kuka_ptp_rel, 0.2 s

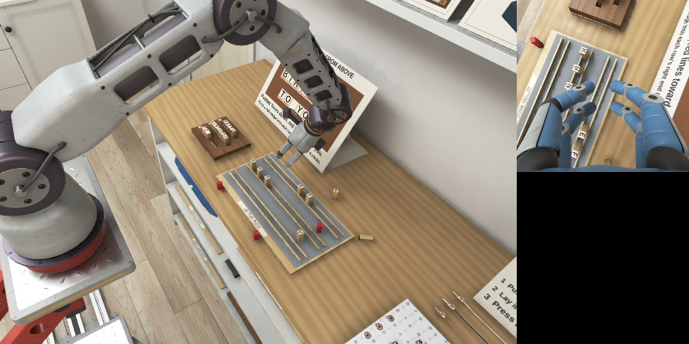R joints 3 60 84 30 52 -48, 800 68 92, -17 40 -90, 92 39 0, 21, tips 18 -19 147, 18 18 147, -18 19 147, -18 -18 147. Torso joints 540. Base. Camera 294 -554 834, 38 59 -72, 85 -53 1

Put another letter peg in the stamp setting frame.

PTP_REL {A1 3.65, A2 3.93, A3 -8.97, A4 -4.76, A5 6.78, A6 -2.05}
GRIP(21.1)
